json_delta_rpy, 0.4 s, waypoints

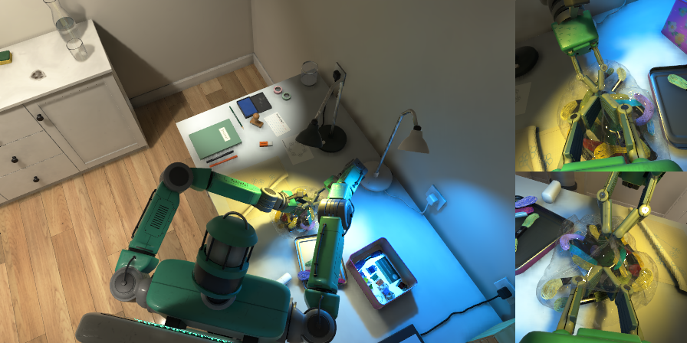R 556 -226 791, -56 63 -55, 75 67 1, 0. L 524 -186 834, 38 -64 -67, -86 -51 0, 3. Base. Camera -180 -210 2345, 47 14 -87, 22 -97 -4

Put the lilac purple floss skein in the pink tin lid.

{"right": {"position": {"x": -38.6, "y": 21.8, "z": 3.2}, "rotation": {"roll": -3.6, "pitch": -3.0, "yaw": 6.1}}, "left": {"position": {"x": -0.1, "y": -0.1, "z": 0.0}, "grip": 0.04}, "base": {"forward": 0.1, "left": -0.2, "turn_left": 0.0}}
